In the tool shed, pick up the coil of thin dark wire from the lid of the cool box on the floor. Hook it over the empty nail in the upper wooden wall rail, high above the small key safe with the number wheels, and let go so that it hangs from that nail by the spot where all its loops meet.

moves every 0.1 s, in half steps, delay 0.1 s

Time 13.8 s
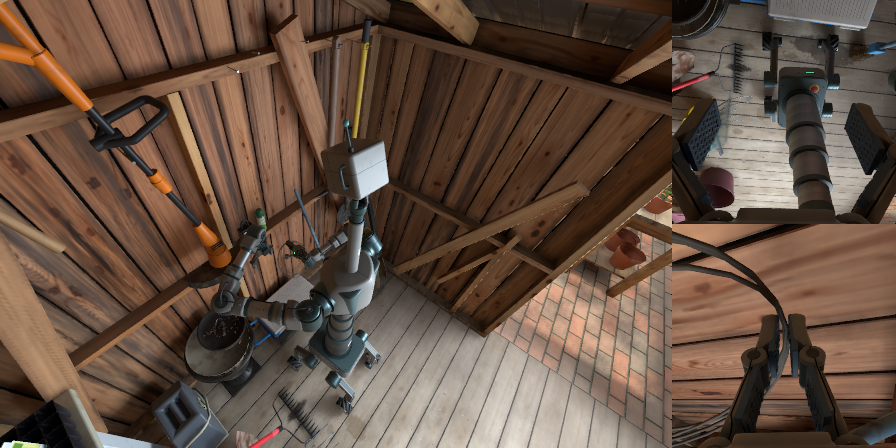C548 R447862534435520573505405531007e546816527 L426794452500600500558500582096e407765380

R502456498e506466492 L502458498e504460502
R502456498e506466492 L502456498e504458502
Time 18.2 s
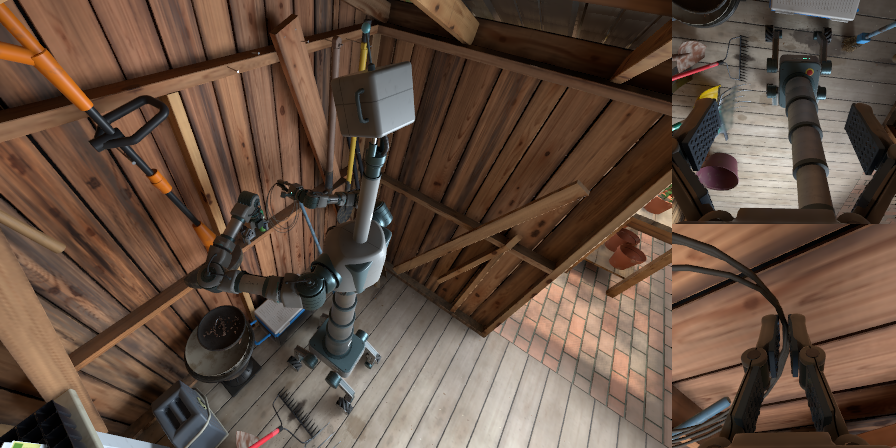C548 R445732530424508564518407533007e549757534 L426747452500600500558500582096e409719379

R498386488502496506500
R497386484500496506500
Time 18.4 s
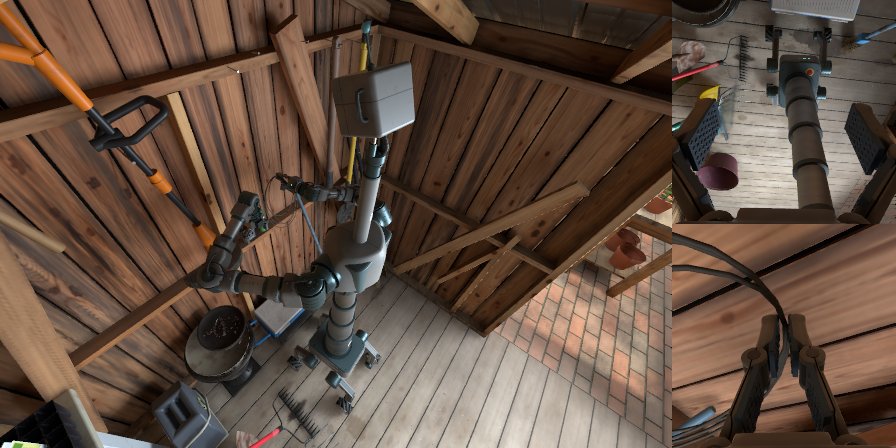C548 R445717529422505563520408533007e542749536 L426747452500600500558500582096e409719379

R497386482500496508500
R497386480502496506500
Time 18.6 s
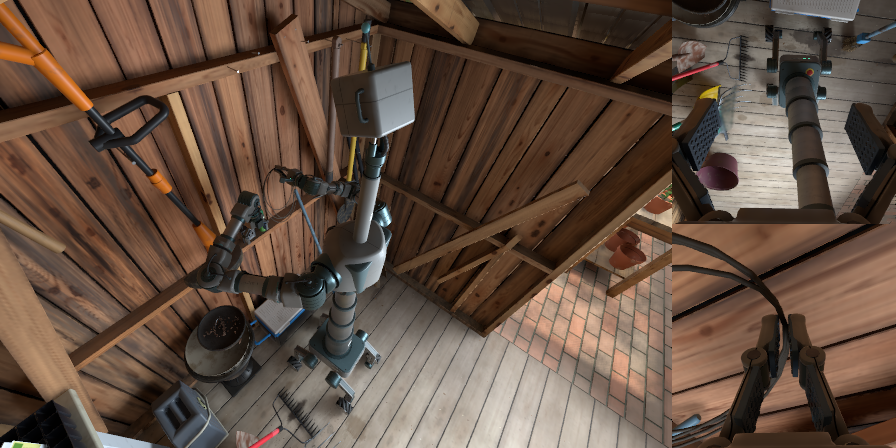C548 R444705527421504561521408533007e537744537 L426747452500600500558500582096e409719379

R497386480502496504500
R497386478500498504500
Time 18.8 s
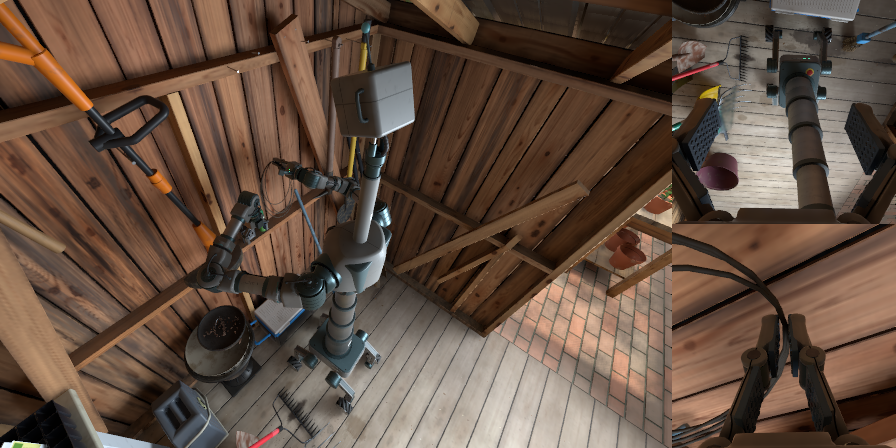C548 R444693526420503560522408533007e531737537 L426748452500600500558500582096e409719379

R497388478500498506500
R497388478502498506500e456428492
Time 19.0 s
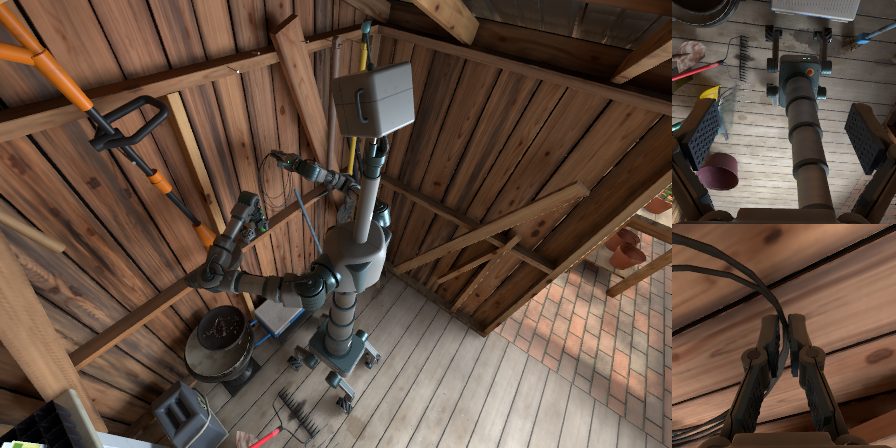C548 R443684524420502560522409534007e527733536 L426747452500600500558500582096e409719379

R497388478502496506500
R497388478
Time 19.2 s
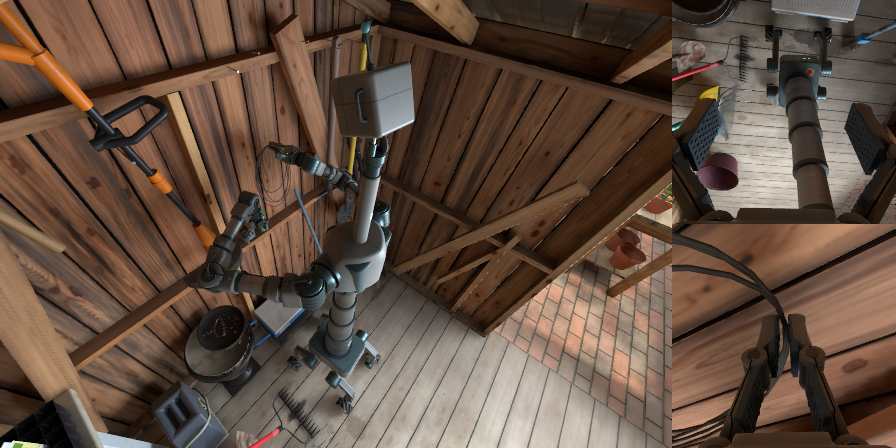C548 R442670522419500559524409533007e520721535 L426748452500600500558500582096e409719379

R497388478500498504500
R497388478502498506500
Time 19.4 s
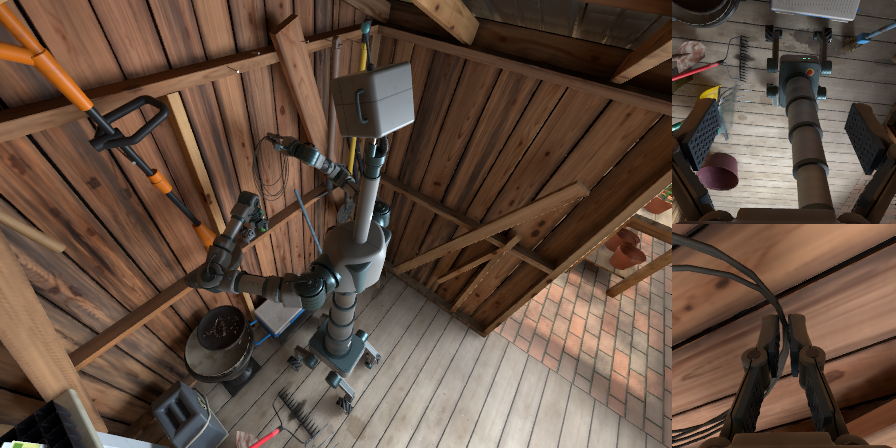C548 R442661520419500558524409534007e518717534 L426747452500600500558500582096e409719379

R497388478502496506500
R499388478502496506500
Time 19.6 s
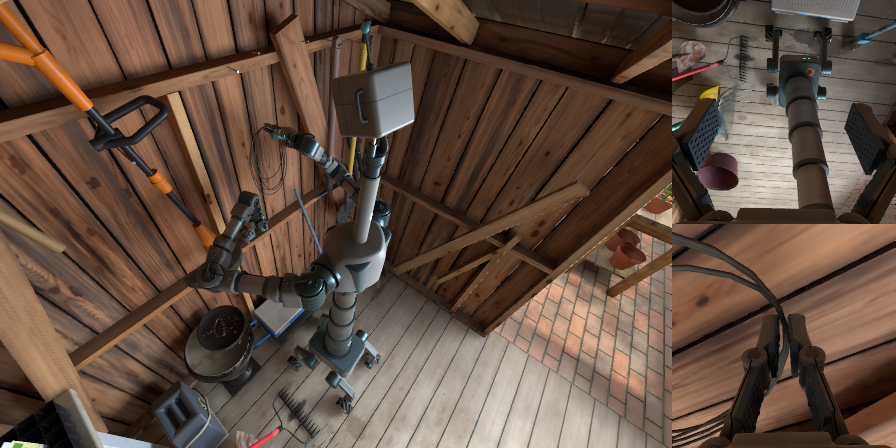C548 R441649518418498558526410534007e514708531 L426747452500600500558500582096e409719379

R499390478
R499390478500498506500
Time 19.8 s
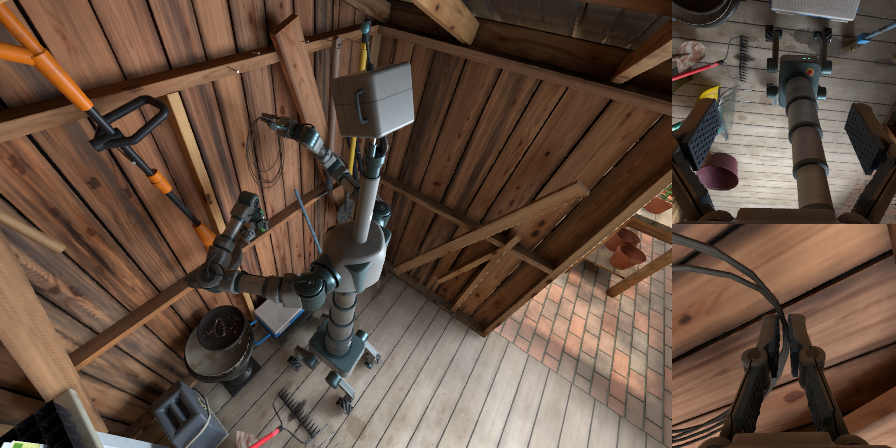C548 R440637516417497556527410534007e511699528 L426747452500600500558500582096e409719379

R499388478500496506500
R499388478502496506500
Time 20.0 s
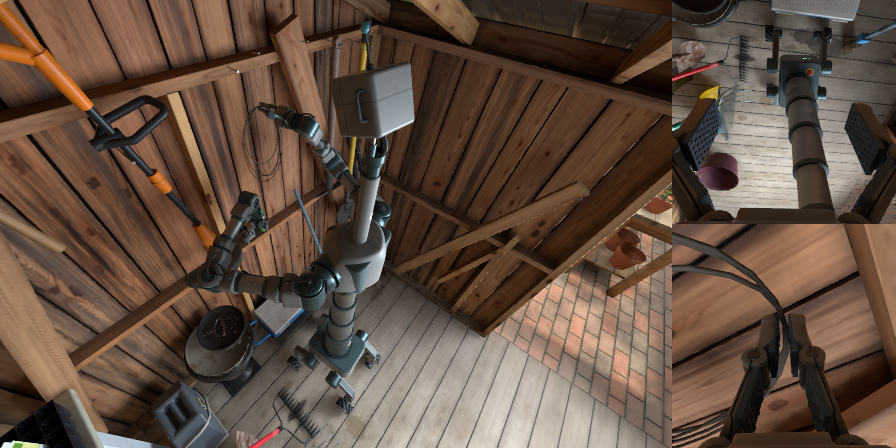C548 R440626514417496556528410535007e509691523 L426747452500600500558500582096e409719379

R499390480
R499392480502498506500
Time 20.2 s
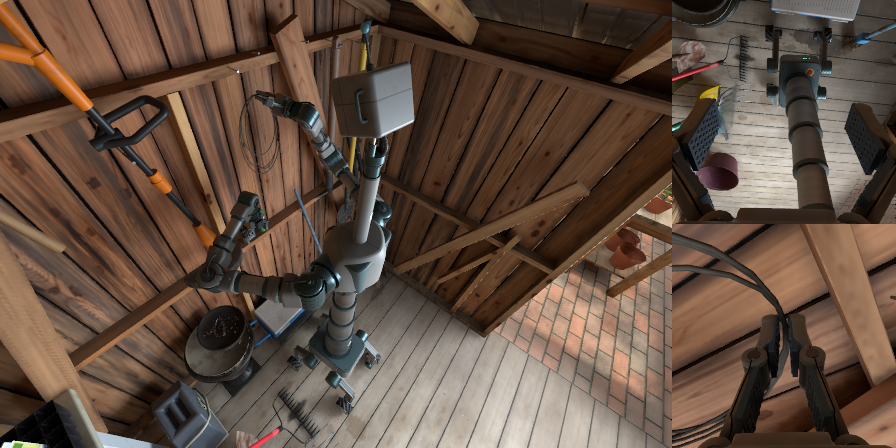C548 R439614512416495555528411535007e508682518 L426747452500600500558500582096e409719379

R499396480500496506500
R501412484
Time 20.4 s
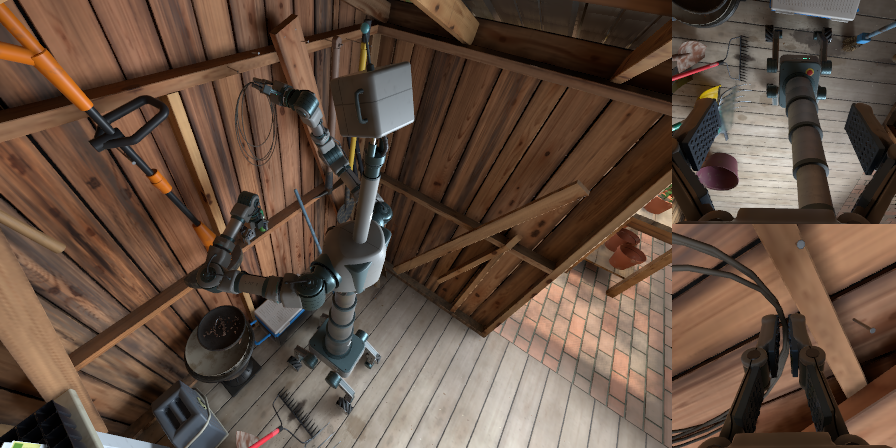C548 R438599510416494554529411535007e508669509 L426747452500600500558500582096e409719379

R503430486502498504500
R502452492
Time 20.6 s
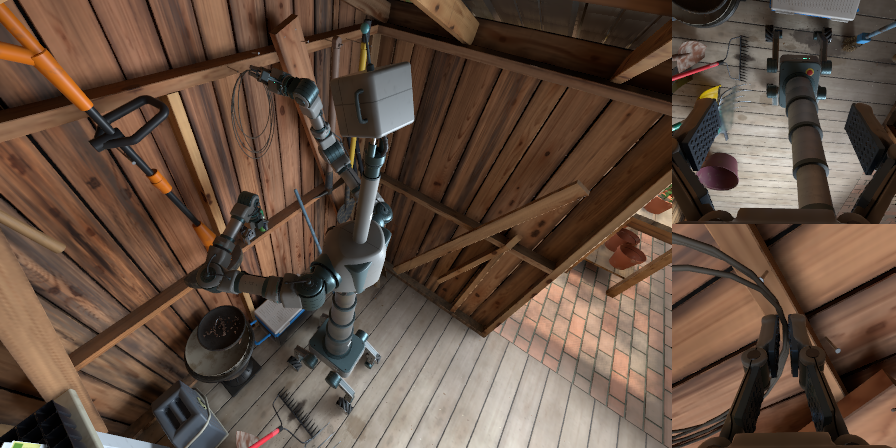C548 R438590508415493553530411536007e509663504 L426747452500600500558500582096e409719379

R502468496
hold
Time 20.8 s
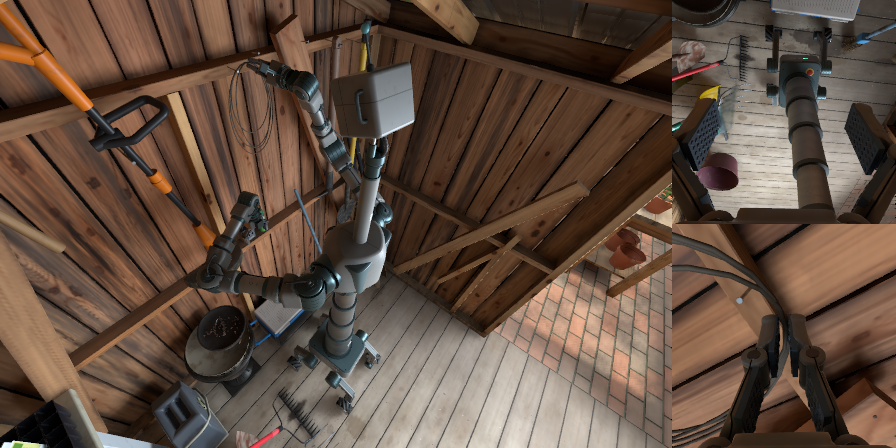C548 R437587507415492553530411535007e510662502 L426747451500600500558500582096e409719379

R504494500500500502500
hold
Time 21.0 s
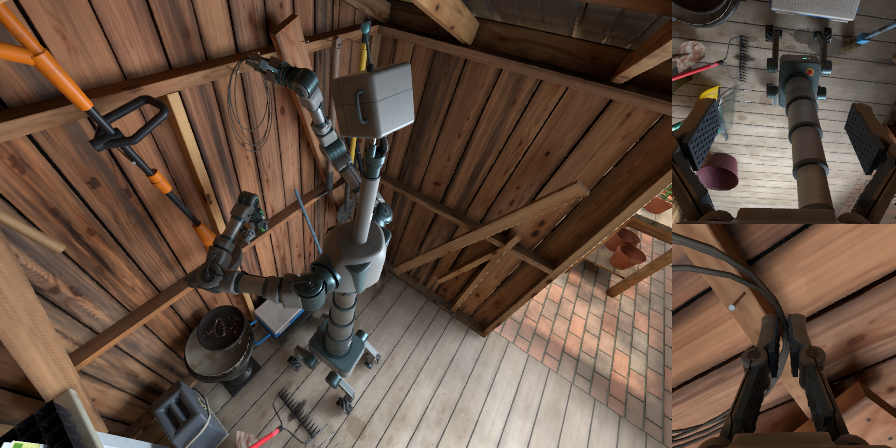C548 R437585507415492553530411535007e510660501 L426747452500600500558500582096e409719379

hold
hold
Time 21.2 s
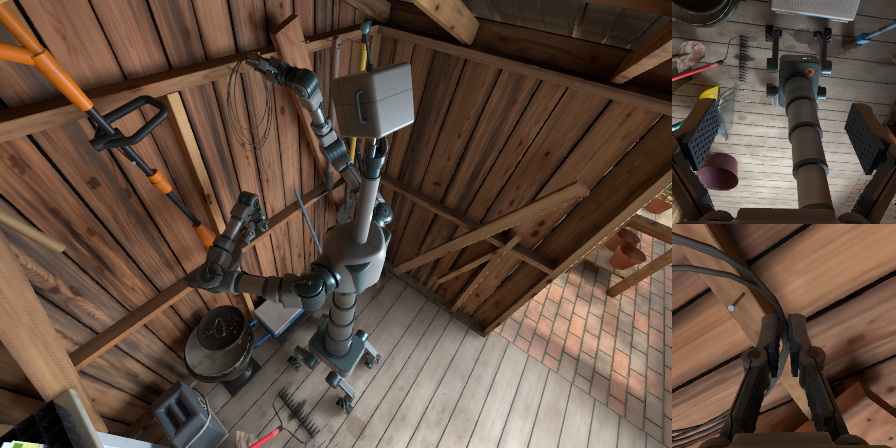C548 R437585507415491553531412535007e510660501 L426748452500600500558500582096e409719379

hold
R508496500
hold
R508498500
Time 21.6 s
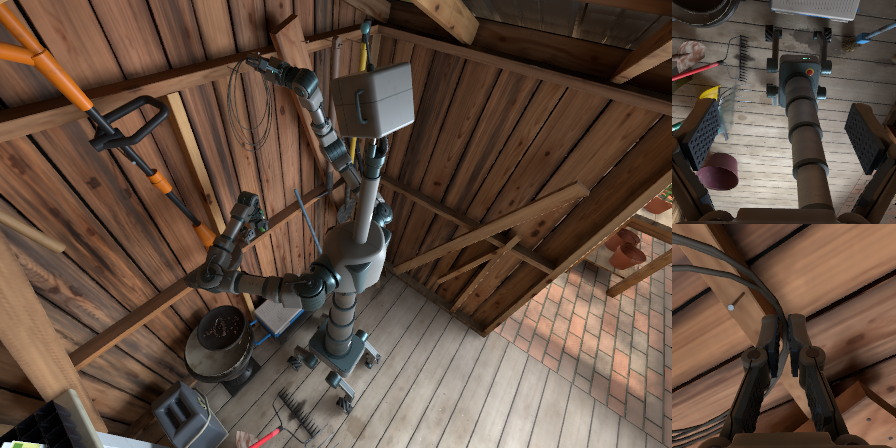C548 R438585507415491553531412535007e510660501 L426747452500600500558500582096e409719379

hold
hold
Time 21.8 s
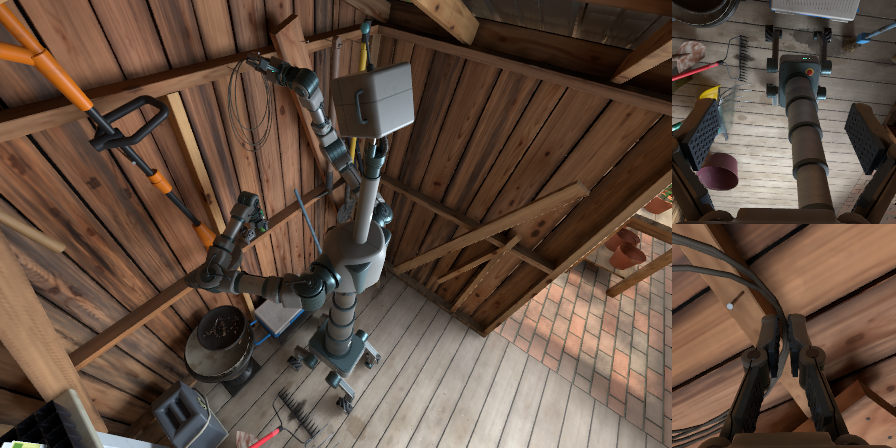C548 R438585508415491553531412535007e510661502 L426747452500600500558500582096e409719379

hold
R500502506
R493508516
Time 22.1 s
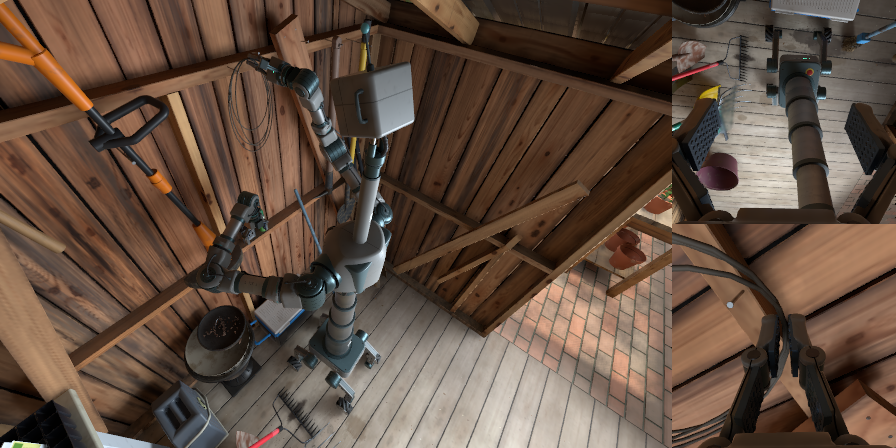C548 R438585508415491553531412535007e510661502 L426747452500600500558500582096e409719379

R481516527
R471520537
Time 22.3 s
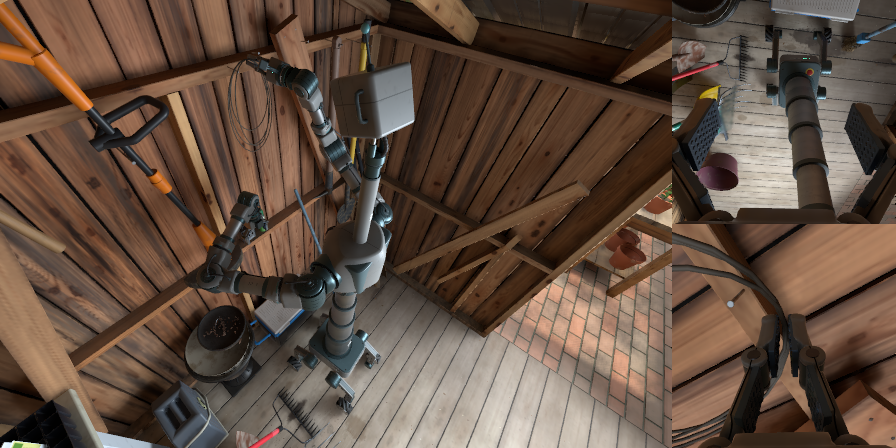C548 R437586509415491553531412535007e510662503 L426747452500600500558500582096e409719379

R464518539
R461514537
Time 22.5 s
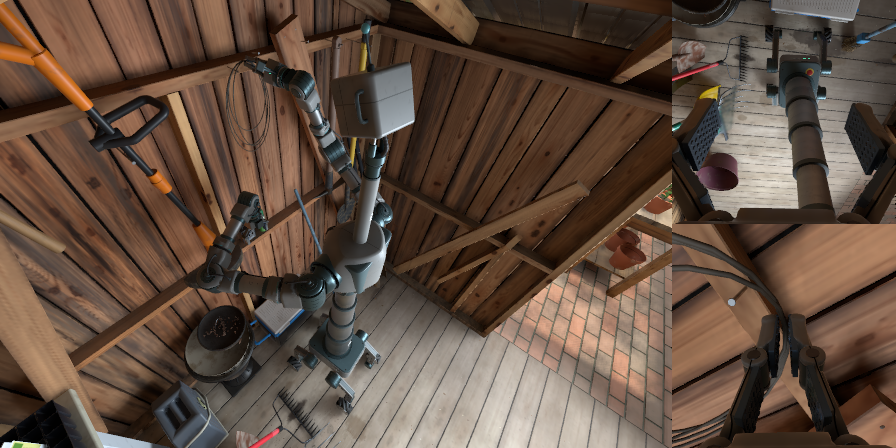C548 R433589513415491553531412535007e509664504 L426747452500600500558500582096e409719379

R463512527
R469512517 L504496498
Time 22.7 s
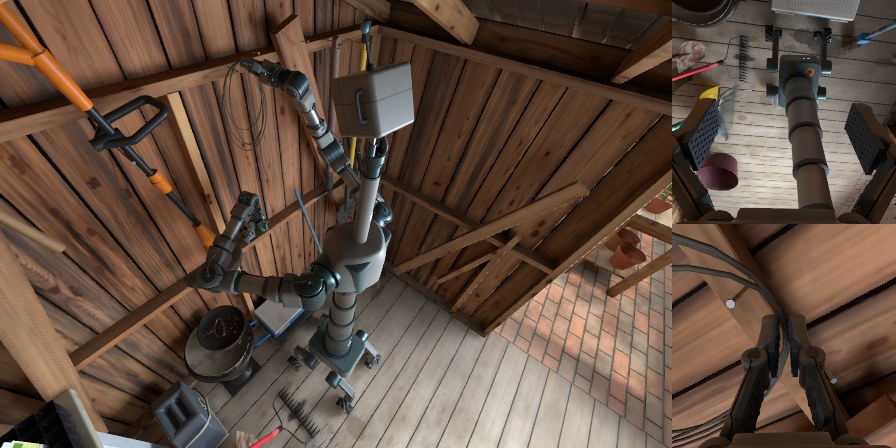C548 R428591517415491553531412535007e507665504 L426748452500600500558500582096e409719379

R482514503
R492516494
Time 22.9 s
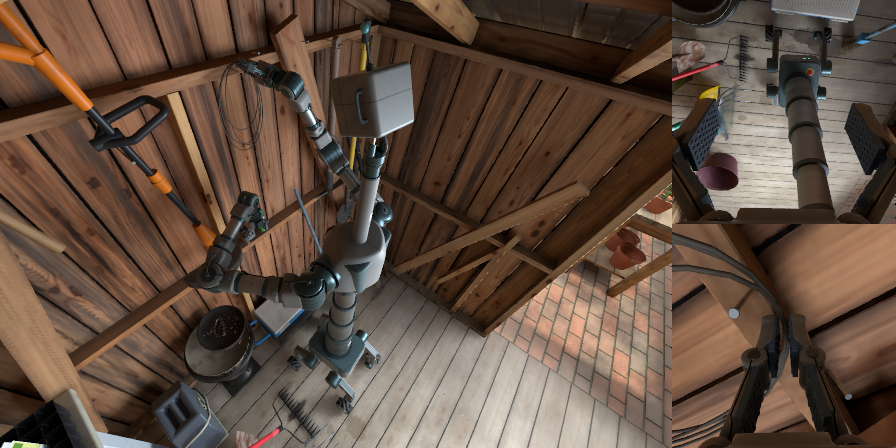C548 R424593520415491553531412535007e506667504 L426747452500600500558500582096e409719379

R498514492
R500508496
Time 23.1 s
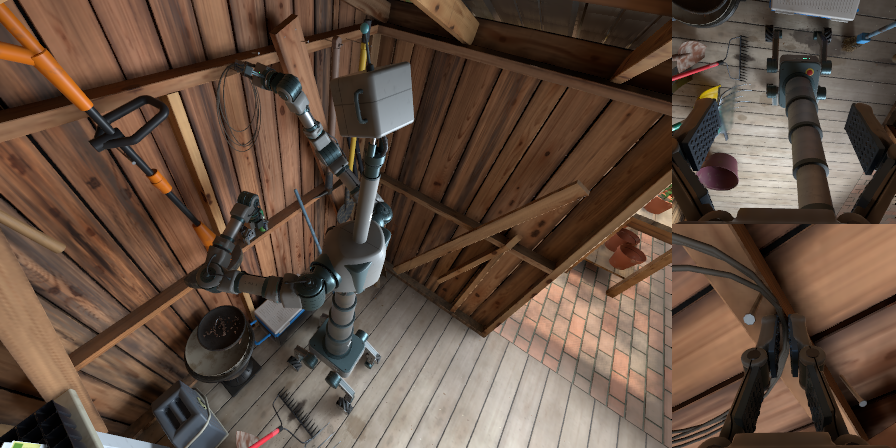C548 R423595519415491553531412535007e505669505 L426747452500600500558500582096e409719379

R502506498
hold
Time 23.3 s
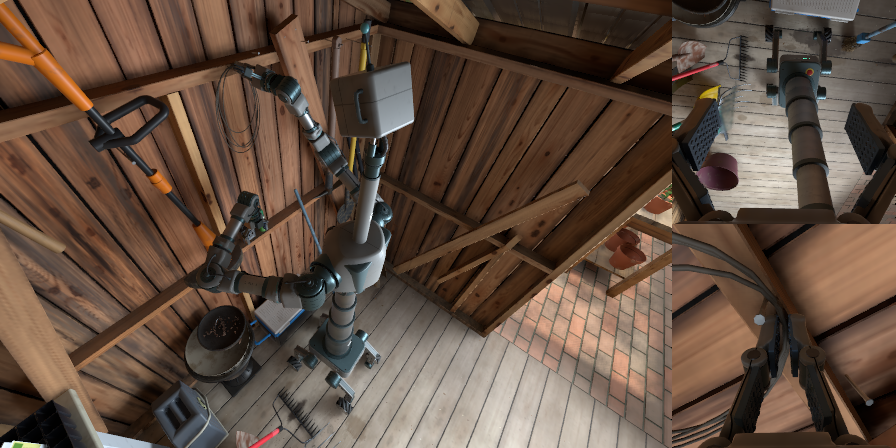C548 R422595518416490553532412535007e505669505 L426747452500600500558500582096e409719379

R502504498
hold
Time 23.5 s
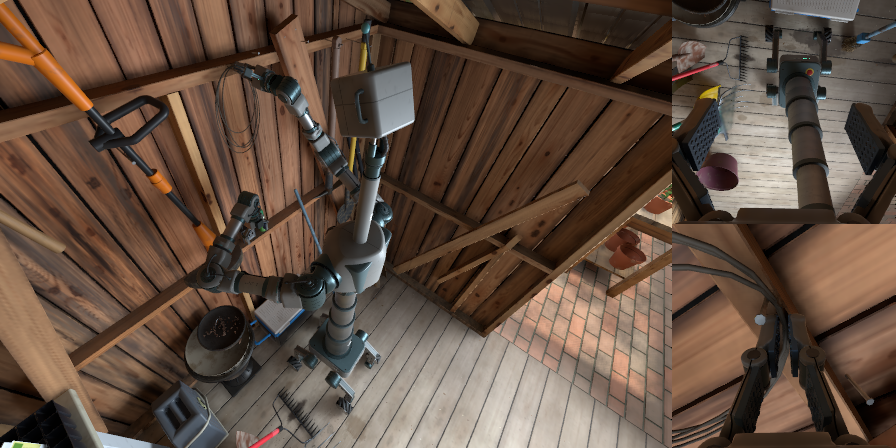C548 R423595518416490553532412535007e505669505 L426747452500600500558500582096e409719379

R502504498500500496522
hold
hold
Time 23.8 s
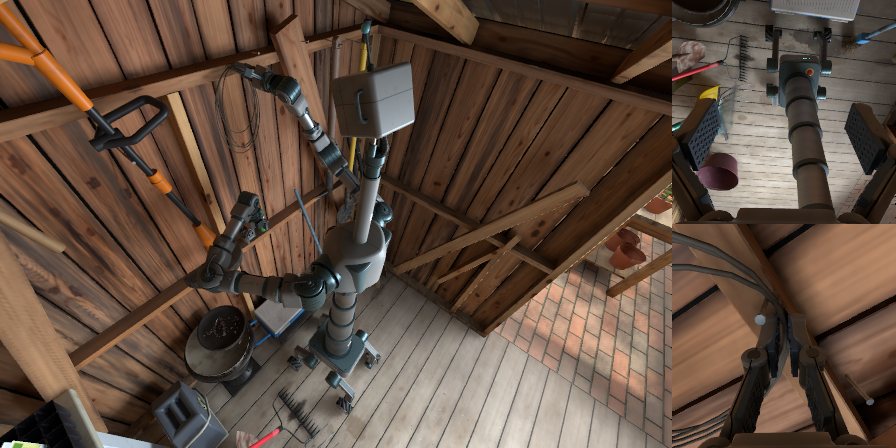C548 R422596518416491553532412535014e504669505 L426747452500600500558500582096e409719379

hold
R508496498500500500503
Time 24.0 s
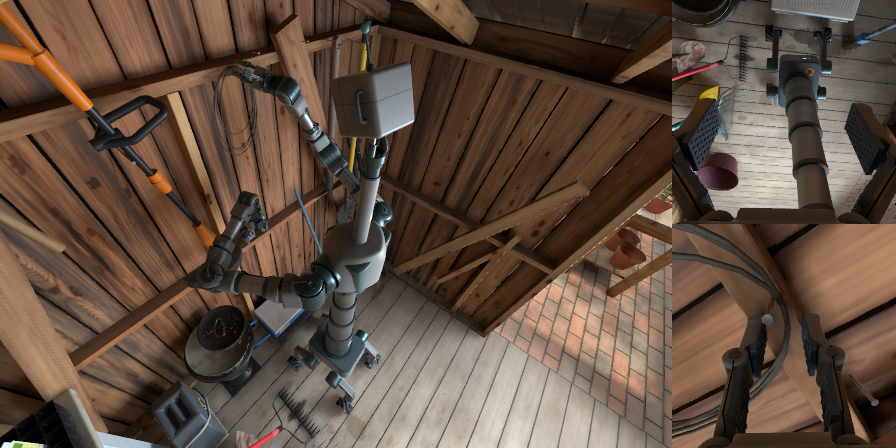C548 R422596518416491553531412535029e505669505 L426747452500600500558500582096e409719379

R516498493
R527500487500500500510
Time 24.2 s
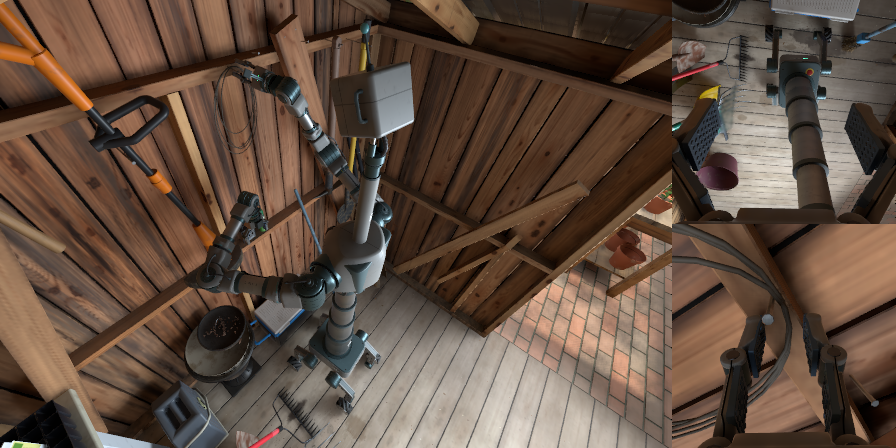C548 R422596518416491553531412535032e505669505 L426747452500600500558500582096e409719379

R543504476
R561508466500500500517
